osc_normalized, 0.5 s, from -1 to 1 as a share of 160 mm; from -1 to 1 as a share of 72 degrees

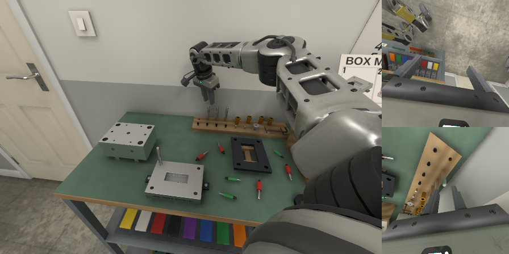R 543 -520 127, -1 -29 -96, 100 -3 0, 30. L 335 260 223, 0 0 -100, 72 69 0, 110. Base. Head -40 36. Camera 107 -55 441, 62 -51 -59, -64 -77 0

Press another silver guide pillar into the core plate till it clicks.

[-0.001, -0.007, -0.314, 0.000, 0.000, 0.000, 0.45, 0.000, 0.000, 0.000, 0.000, 0.000, 0.000, -1.00, 0.000, 0.000, 0.000, 0.000, 0.000]
